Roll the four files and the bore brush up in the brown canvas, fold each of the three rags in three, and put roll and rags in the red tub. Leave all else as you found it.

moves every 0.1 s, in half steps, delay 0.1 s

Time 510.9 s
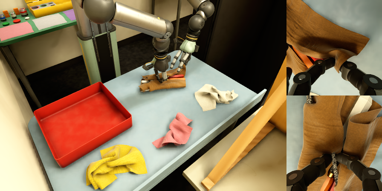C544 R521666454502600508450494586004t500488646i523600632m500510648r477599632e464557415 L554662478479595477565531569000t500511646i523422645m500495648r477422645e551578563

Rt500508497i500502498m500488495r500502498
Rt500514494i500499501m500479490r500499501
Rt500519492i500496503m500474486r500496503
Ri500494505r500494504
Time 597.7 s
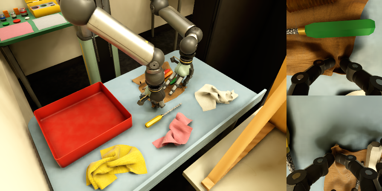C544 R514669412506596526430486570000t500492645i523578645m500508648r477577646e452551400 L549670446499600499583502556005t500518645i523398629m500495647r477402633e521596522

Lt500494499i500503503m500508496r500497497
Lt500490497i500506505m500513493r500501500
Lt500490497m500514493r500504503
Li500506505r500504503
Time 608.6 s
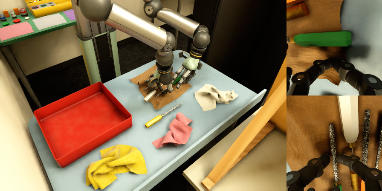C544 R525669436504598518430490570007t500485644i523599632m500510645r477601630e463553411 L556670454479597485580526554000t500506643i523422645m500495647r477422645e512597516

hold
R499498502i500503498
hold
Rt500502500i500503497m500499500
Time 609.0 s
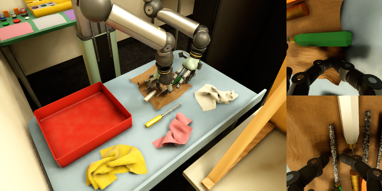C544 R524669436504598518430490570015t500483645i523599632m500516646r477603629e463554411 L556670454479597485580526554000t500506643i523422645m500495647r477422645e512597516

Rt500505500m500496500
hold
Rt500505500m500496500
Rt500505500m500496500
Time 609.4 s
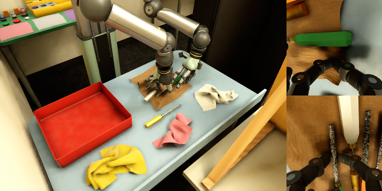C544 R525669436504598518430490570009t500486645i523602629m500513646r477603629e463554411 L556670454479597485580526554000t500506643i523422645m500495647r477422645e512597516

Rt500505500m500496500
Rt500505500m500496500
Rt500502499m500498499
Rt500505498i500498502m500492497r500499501
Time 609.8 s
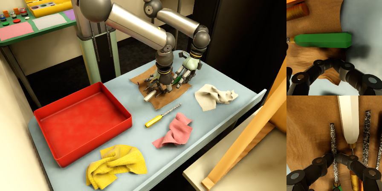C544 R525669436504598518430490570001t500491645i523602629m500510647r477603629e463554411 L556670454479597485580526554000t500506643i523422645m500495647r477422645e512597516

Rt500506497i500494505m500491496r500496503
Rr500495505
Ri500494505r500495504
Ri500494505r500494505
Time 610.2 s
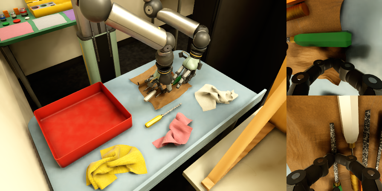C544 R525669436504598518430490570000t500493644i523599632m500507646r477600632e463553411 L556670454479597485580526554000t500506643i523422645m500495647r477422645e512597516

Ri500494505r500494504
Ri500497502r500496503
Ri500500499
Ri500502498r500497502
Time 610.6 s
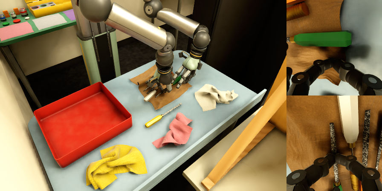C544 R525669436504598518430490570000t500493644i523593638m500507645r477592637e463553411 L556670454479597485580526554000t500506643i523422645m500495647r477422645e512597516

Rr500498501
R495500497
R492500490r500498501
R488498485
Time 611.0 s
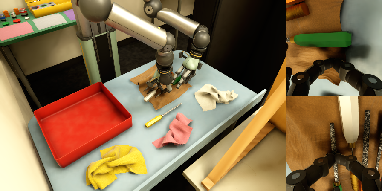C544 R524669436504598518430490570000t500493644i523590640m500507645r477590639e463553410 L556670454479597485580526554000t500506643i523422645m500495647r477422645e512597516

R486498481
R484498480
R484498485
R486500486
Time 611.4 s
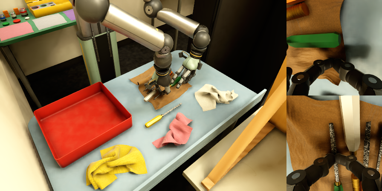C544 R522668432504598518430490570000t500493644i523590640m500507645r477589639e460553408 L556670454479597485580526554000t500506643i523422645m500495647r477422645e512597516

R486500486
R484498487
R486498488
R489500491
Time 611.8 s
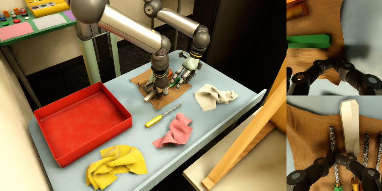C544 R519668429504598518430490570000t500493644i523590640m500507645r477589639e457552405 L556670454479597485580526554000t500506643i523422645m500495647r477422645e512597516

R493500496
hold
hold
hold
Rt500502499i500503498m500495498r500501499
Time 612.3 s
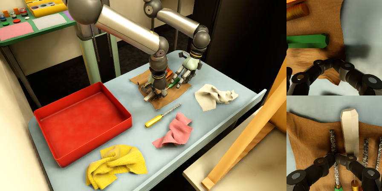C544 R518668427504598518430490570000t500493644i523590640m500507645r477589639e456552404 L556670454479597485580526554000t500506643i523422645m500495647r477422645e512597516

Rt500497500i500511492m500500499r500506496
Rt500492501i500509493m500506501r500511492
Rt500491501i500506495m500508501r500511492
Ri500504497r500509493
Ri500504496m500504501
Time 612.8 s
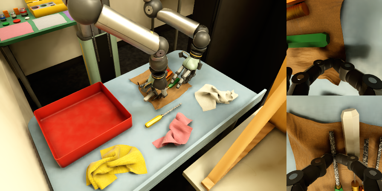C544 R518668427504598518430490570005t500488645i523596635m500511646r477598633e456552404 L556670454479597485580526554000t500506643i523422645m500495647r477422645e512597516

hold
Ri500504497
hold
hold
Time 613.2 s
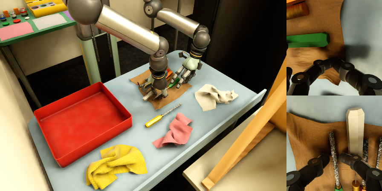C544 R518668427504598518430490570013t500484645i523596635m500515647r477603629e456552404 L556670454479597485580526554000t500506643i523422645m500495647r477422645e512597516

Ri500504496
Ri500504496
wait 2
R497486501
R498474499
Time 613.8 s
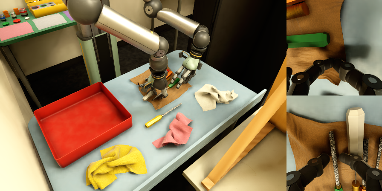C544 R518668427504598518430490570013t500484645i523598633m500515647r477603629e456552404 L556670454479597485580526554000t500506643i523422645m500495647r477422645e512597516

R497468498
R494472498t500501500m500498500
R484482492499498504500t500504499i500504497m500495498r500499501
R469494485499494509500t500502500i500504496m500499500
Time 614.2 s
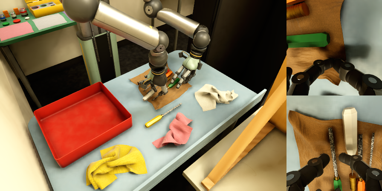C544 R517662427504598518430490570012t500484645i523598633m500514647r477603629e455549400 L556670454479597485580526554000t500506643i523422645m500495647r477422645e512597516

R454498479498490513500m500499500
R444498472499490516500t500504499i500500499m500495499r500499501
R443498470499490516500t500503500i500502499m500498500r500500499e500484493
R449502471499492512500t500502499m500498499
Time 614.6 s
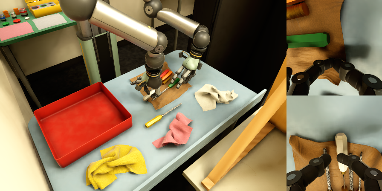C544 R506662421493598517427483566005t500487645i523601630m500510646r477602630e454547398 L556670454479597485580526554000t500506643i523422645m500495647r477422645e512597516

R463514476500496507500t500505499i500498502m500494498r500499501
R476528479t500500501i500500501m500501500r500503498
R488528490t500502499i500498501m500497499r500503498
R497520498t500498501i500501499m500503502r500503497
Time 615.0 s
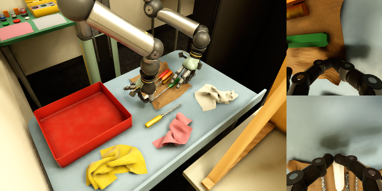C544 R499666416488598517426480564001t500489644i523602630m500508645r477600632e452547398 L556670454479597485580526554000t500506643i523422645m500495647r477422645e512597516

R499512502i500501499
R499508502i500503498
R501504503i500504496
R503500507i500502498
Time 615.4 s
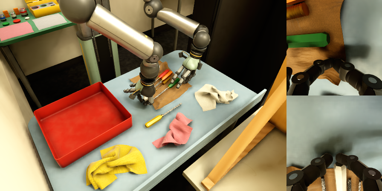C544 R499669416488598517426480564003t500489645i523600631m500510646r477602629e453549399 L556670454479597485580526554000t500506643i523422645m500495647r477422645e512597516

R507498512
R511498517
R514498519
R516498520
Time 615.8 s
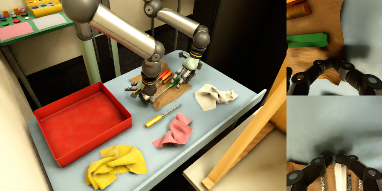C544 R501669418488598517426480564004t500488645i523603629m500510647r477602629e454549400 L556670454479597485580526554000t500506643i523422645m500495647r477422645e512597516

R514500522
R514500522
R514498519
R512498518
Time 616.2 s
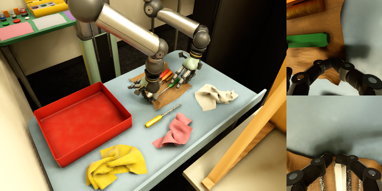C544 R505669423488598517426480564004t500488645i523603629m500510647r477602629e457550403 L556670454479597485580526554000t500506643i523422645m500495647r477422645e512597516

R508498513
R504498508
hold
hold
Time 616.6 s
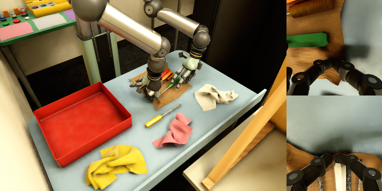C544 R507669425488598517426480564004t500488645i523603629m500510647r477602629e459551405 L556670454479597485580526554000t500506643i523422645m500495647r477422645e512597516

hold
R494490494
R489482488
R482474481
R481470478t500498500m500502500
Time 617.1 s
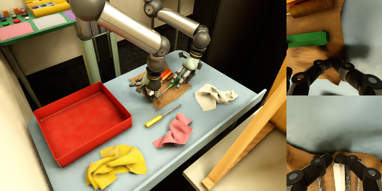C544 R506667424488598517426480564004t500488645i523603629m500510647r477602629e458549403 L556670454479597485580526554000t500506643i523422645m500495647r477422645e512597516

R487472470497504498500t500496500m500504500
R494478465493506496500t500499500m500501500
R505480456487508494500t500496500m500504500
R515480448486512493500t500498500m500502500
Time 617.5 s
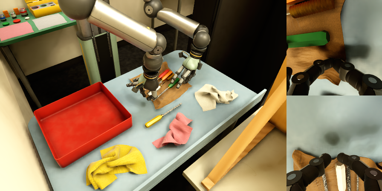C544 R503662417490598515427483566008t500486645i523603629m500512647r477602629e453545397 L556670454479597485580526554000t500506643i523422645m500495647r477422645e512597516

R519484446487514491500t500495500m500505500
R521490447488512492500t500499500m500501500
R523498448490510493500t500496500m500504500
R526506450493510496500t500499500m500501500
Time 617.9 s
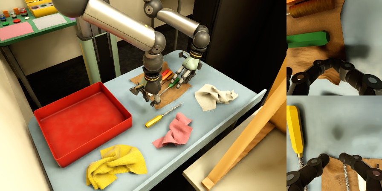C544 R507658405497600505432494574015t500483645i523603629m500516647r477602629e451542395 L556670454479597485580526554000t500506643i523422645m500495647r477422645e512597516

R526512450495510497500t500495500m500505500
R526514453495510497500t500499500m500501500
R520510463495508497500t500496500m500504500
R513508477t500493500m500506500
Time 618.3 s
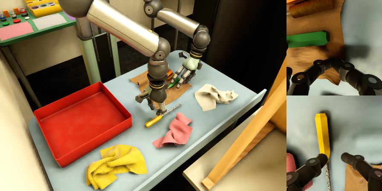C544 R514661394500600502438499579021t500480645i523603629m500519647r477602629e454544398 L556670454479597485580526554000t500506643i523422645m500495647r477422645e512597516

R505504489t500493500m500507500
R502500497
hold
R499498502
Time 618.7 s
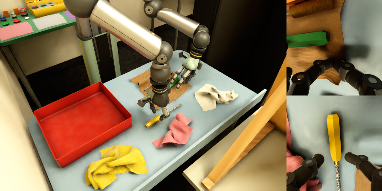C544 R515662390500600500439500580032t500474645i523603629m500524647r477602629e456545400 L556670454479597485580526554000t500506643i523422645m500495647r477422645e512597516

hold
R499506502
R499516502
R498524503
R497528505
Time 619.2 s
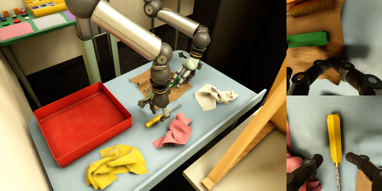C544 R516664390500600500439500580035t500473645i523603629m500526647r477602629e457546401 L556670454479597485580526554000t500506643i523422645m500495647r477422645e512597516

R497528505
R499520502
R499510502
hold
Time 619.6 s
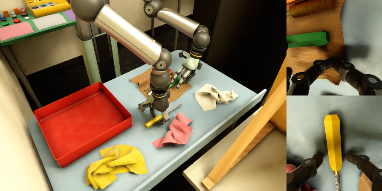C544 R516670391500600500439500580035t500473645i523603629m500526647r477602629e459550405 L556670454479597485580526554000t500506643i523422645m500495647r477422645e512597516

Rt500499500
hold
Rt500501500m500498500
Rt500505500m500495500
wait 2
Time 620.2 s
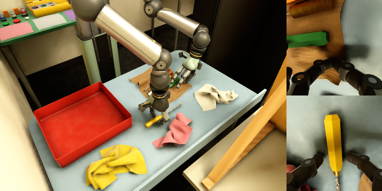C544 R516670391501600500439500580034t500474645i523603629m500525646r477602629e459550405 L556670454479597485580526554000t500506643i523422645m500495647r477422645e512597516

Rt500505500m500496500
Rt500505500m500496500
Rt500505500m500495500
Rt500505500m500495500
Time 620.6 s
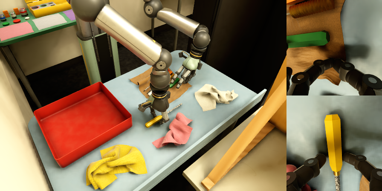C544 R516670391501600500439500580024t500478645i523603629m500521646r477602629e459550405 L556670454479597485580526554000t500506643i523422645m500495647r477422645e512597516

Rt500505500m500495500
Rt500502499m500497499
Rt500507497i500496503m500488496r500496503
Rt500513495i500494505m500480492r500494505
Rt500515494i500494505m500479491r500494505
